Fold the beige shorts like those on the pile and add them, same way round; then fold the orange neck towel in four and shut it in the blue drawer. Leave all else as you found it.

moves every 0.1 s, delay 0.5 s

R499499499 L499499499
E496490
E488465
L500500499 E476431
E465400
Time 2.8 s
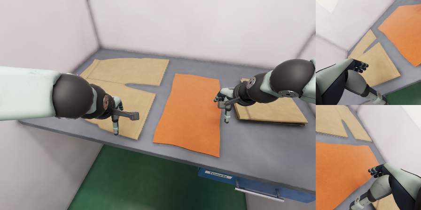C545 R556600345500600501494499600081t513490603i518589604m503590605r489590602e602531272 L468598331501600500507500400080t513510603i518411604m503411605r489410602e423516269 E497545

E459383
E459384
E467405
E479439
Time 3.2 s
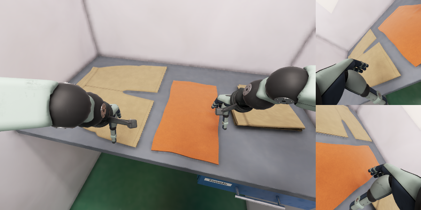C541 R553601346500600501491499600081t513490603i518589604m503590605r489590602e601532274 L466599329501600499509499400080t513510603i518411604m503411605r489410602e422517266 E495541

hold
hold
hold
hold
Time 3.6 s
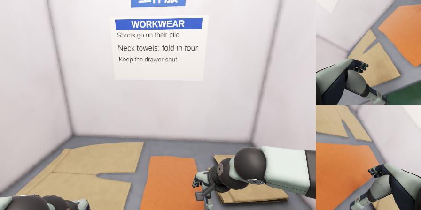C515 R534611350500600501475499597081t513490603i518589604m503590605r489590602e593542287 L451609320501600500525499403080t513510603i518411604m503411605r489410602e418527250 E486515

hold
hold
E501501
E515511
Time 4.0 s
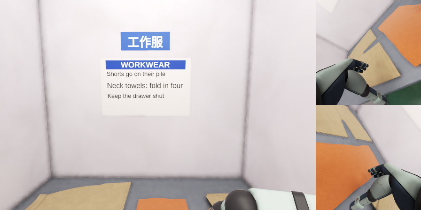C506 R528614352500600501470499595081t513490603i518589604m503590605r489590602e590545292 L446612317501600500530499405080t513510603i518411604m503411605r489410602e417530246 E483506

E540528
E573551
E605573
E631591
E648603
E655607
E651604
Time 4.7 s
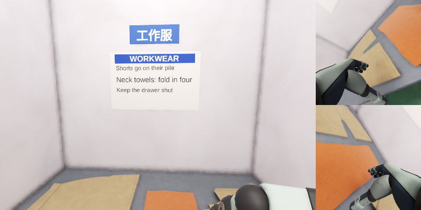C509 R538613349500600501479499598081t513490603i518589604m503590605r489590602e595544284 L454611321501600500522499402080t513510603i518411604m503411605r489410602e418529253 E488509

E636594
E611577
E578554
hold
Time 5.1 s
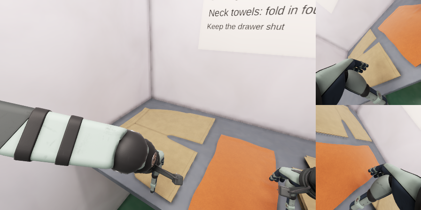C531 R595605314500600501532499595081t513490603i518589604m503590605r489590602e610536229 L508603333500600499468499405080t513510603i518411604m503411605r489410602e443521293 E519531

hold
hold
hold
hold
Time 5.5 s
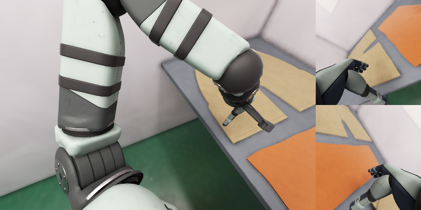C553 R626597255500600501577499563081t513490603i518589604m503590605r489590602e593528175 L563595318500600499423499437080t513510603i518411604m503411605r489410602e486514318 E551553

hold
hold
E497501
E482503
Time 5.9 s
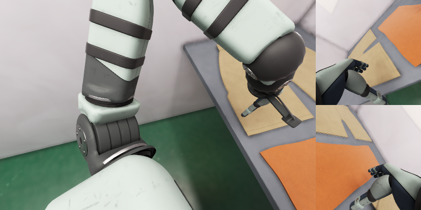C557 R627596243500600500584499555081t513490603i518589604m503590605r489590602e586527167 L571594312500600499417499445080t513510603i518411604m503411605r489410602e495512320 E557557

E458505
E427508
E397512
E371515
E351517
E337519
E331519
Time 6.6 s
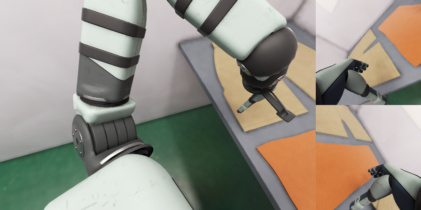C558 R626596250500600500580499560081t513490603i518589604m503590605r489590602e590527172 L566594316500600499420499440080t513510603i518411604m503411605r489410602e490512320 E554558

E332519
E341518
E357516
E380514
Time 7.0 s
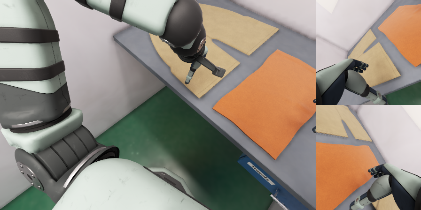C561 R604595308500600501543499590081t513490603i518589604m503590605r489590602e609526222 L520593338500600499457499409080t513510603i518411604m503411605r489410602e451511306 E526561

E408511
E441507
hold
hold
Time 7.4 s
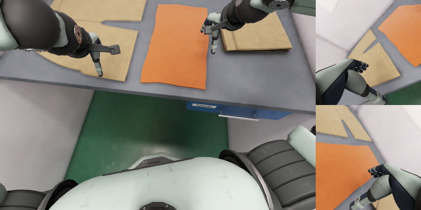C566 R532594359500600501473499596081t513490603i518589604m503590605r489590602e592525297 L449592327501600500527499404080t513510603i518411604m503411605r489410602e417510257 E485566

hold
hold
hold
hold
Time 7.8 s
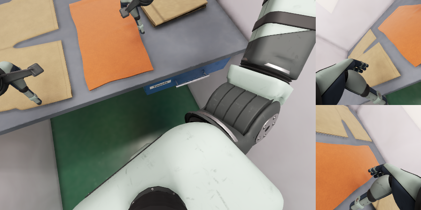C568 R476593362499600500435499576081t513490603i518589604m503590605r489590602e557524331 L415591297501600500566499425080t513510603i518411604m503411605r489410602e417510220 E460569

hold
R501500499
hold
Re498497502 L500500498e498497503
Re497494503 Le497495505
Re497493504 L500500499e496493507
Re496493505 Le496493508
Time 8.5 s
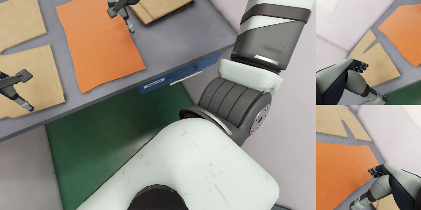C569 R471593361499600500431499573081t513490603i518589604m503590605r489590602e553524334 L413591293501600500569499428080t513510603i518411604m503411605r489410602e417510217 E457569

Re496492506 Le496491509
Re495490506 Le495490510
Re495489506 Le495490511
R500500499e494489507 L500501499e494489512
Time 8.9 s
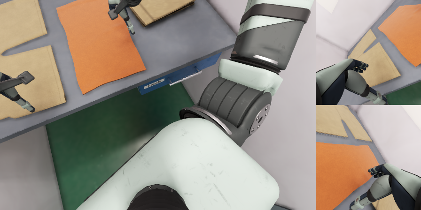C569 R471595361499600500431499573081t513490603i518589604m503590605r489590602e553525334 L412593293501600500569499428080t513510603i518411604m503411605r489410602e417510217 E457569

Re494488507 Le494489513
Re494488507 Le494489513
Re494488507 Le494489513
Re494489507 Le494489513
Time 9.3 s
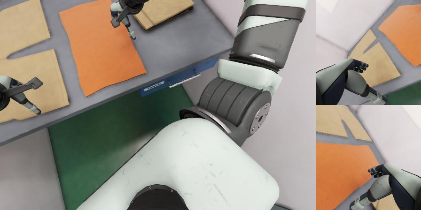C569 R471601361500600500431500573081t513490603i518589604m503590605r489590602e552527336 L413599293501600500569499428080t513510603i518411604m503411605r489410602e415512220 E457569

Re493489507 Le495490513
Re493489507 Le495491513
R500499498e493489507 Le495492513
Re493489507 Le494492513
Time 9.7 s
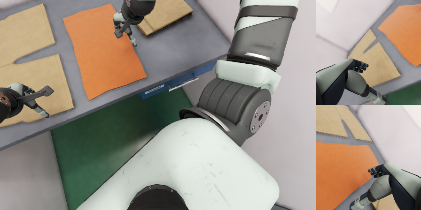C569 R471610361499600500431499573081t513490603i518589604m503590605r489590602e550530338 L413608293501600500569499428080t513510603i518411604m503411605r489410602e413515225 E457569

Re493489507 L500499499e495492513
Re493490506 Le495493513
Re493491506 Le495494512
Re493491506 Le495494512
